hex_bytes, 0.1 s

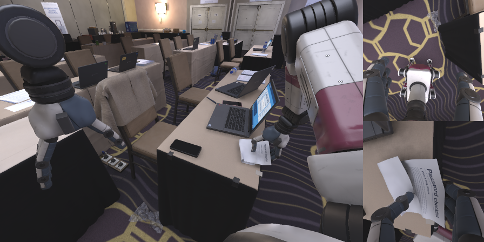R 360 492 482, -23 97 11, 88 26 -41, 38, tips 0 -29 145, 23 27 147, 0 27 147, -23 27 147. L -213 250 231, 0 100 0, 80 0 60, 126, tips 0 76 145, 23 -74 147, 0 -74 147, -23 -74 147. Camera 520, 0 55 83, 100 0 0

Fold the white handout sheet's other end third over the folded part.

8018008207298047FFAC980080080080080E80D80080E80080080C80D800801800800800801000800800800800800800800800800800800800
